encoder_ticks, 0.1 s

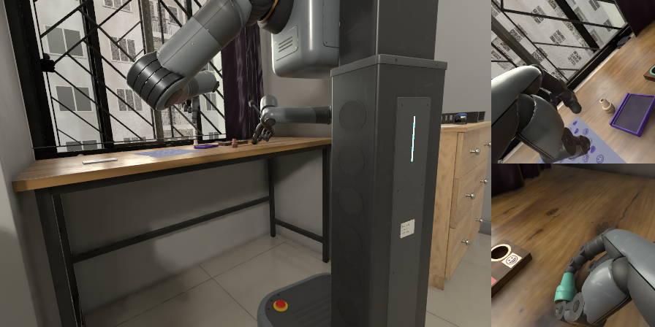R joints 24 23 -57 100 -13 -86 140, 575 -48 777, 49 35 -80, 47 -88 -10, 22, tips 17 19 124, 26 71 125, 6 45 64, -14 43 57. L joints -3 50 -14 130 13 -57 41, 550 267 899, 34 -2 -94, -94 7 -34, 18, tips 17 -22 124, 26 -70 125, 6 -44 75, -13 -40 66. Torso joints 603. Base. Camera -447 493 854, 90 -41 -16, -43 -90 -5
2319,2314,1400,3187,1900,1067,3639,22,17,19,124,26,71,125,6,45,64,-14,43,57,2012,2615,1884,3529,2199,1401,2514,18,17,-22,124,26,-70,125,6,-44,75,-13,-40,66,603,0,0,2048

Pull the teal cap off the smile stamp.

2319,2314,1400,3186,1899,1067,3639,25,17,17,124,26,73,125,6,45,64,-13,43,57,2012,2615,1884,3529,2199,1401,2514,19,17,-22,124,26,-70,124,6,-44,74,-13,-40,66,603,0,0,2048
